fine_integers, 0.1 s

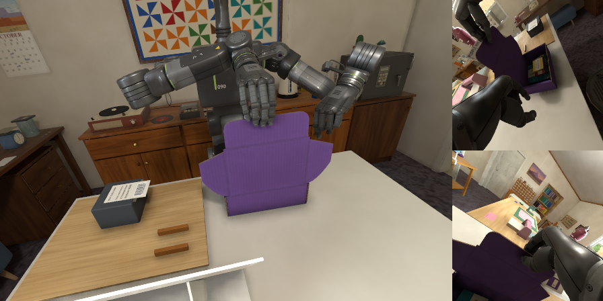R 550 -3 277, 40 -1 -92, 92 -1 40, 0, tips 15 38 124, 20 52 124, 5 52 125, -12 53 121, -28 55 109. L 452 211 165, 0 0 -100, -34 94 0, 14, tips 15 -27 125, 15 -67 125, 6 -43 74, -10 -40 66, -21 -39 60. Base. Camera 976 -146 458, -87 9 -49, 16 98 -10
54991,-267,27736,20081,19765,4157,0,1510,3843,12436,2042,5213,12446,465,5178,12525,-1206,5314,12135,-2754,5513,10940,45155,21109,16533,-5491,30887,-19,1363,1487,-2654,12459,1527,-6732,12540,622,-4303,7384,-961,-4016,6557,-2144,-3901,5978,0,0,0

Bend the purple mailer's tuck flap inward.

54568,-193,27594,19451,19141,5092,0,1710,6000,11536,2020,4408,12142,484,4517,12212,-1199,5101,12031,-2753,5279,10887,45154,21123,16529,-5493,30883,-9,1325,1512,-2731,12460,1514,-6733,12537,653,-4299,7308,-964,-3978,6502,-2075,-3885,5927,2,3,-2
